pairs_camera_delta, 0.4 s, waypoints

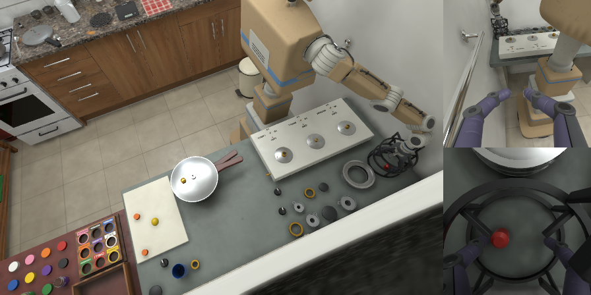R 855 72 1180, -1 47 88, -37 -82 44, 85, tips 0 -52 146, 0 50 147. L 441 -740 1345, 28 96 7, -96 29 -6, 18, tips 0 18 146, 0 -17 147. Base. Camera 1970, -8 -46 -88

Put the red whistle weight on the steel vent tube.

R: position x=+0 y=+1 z=+1 rotation rx=-0.5 ry=+1.1 rz=+0.0 grip=-3 thumb thumb_x=+0 thumb_y=+4 thumb_z=+0 index index_x=+0 index_y=-1 index_z=+0 | L: position x=+0 y=+0 z=+0 grip=-1 thumb thumb_x=+0 thumb_y=+0 thumb_z=+0 index index_x=+0 index_y=+0 index_z=+0 | base forward=+0 left=+0 turn_left=+0.0
